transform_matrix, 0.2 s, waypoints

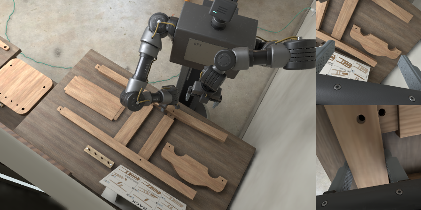R 228 -138 19, 0 0 -100, 96 -27 0, 50. L 387 17 520, 0 0 -100, 0 100 0, 110. Base. Camera 927 -108 1551, -41 -4 -91, -27 96 7
right matrix: 0.272 0.962 -0.001 0.228 0.962 -0.272 -0.001 -0.138 -0.001 -0.001 -1.000 0.019; gripper: 0.050
left matrix: -1.000 -0.001 0.000 0.387 -0.001 1.000 0.000 0.017 0.000 0.000 -1.000 0.520; gripper: 0.110
base: 0.000 0.000 0.000

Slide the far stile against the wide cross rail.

right matrix: 0.267 0.964 0.000 0.240 0.964 -0.267 0.000 -0.140 0.000 -0.001 -1.000 0.020; gripper: 0.035
left matrix: -1.000 0.000 0.000 0.387 0.000 1.000 0.000 0.017 0.000 0.000 -1.000 0.520
base: -0.001 0.000 -0.001
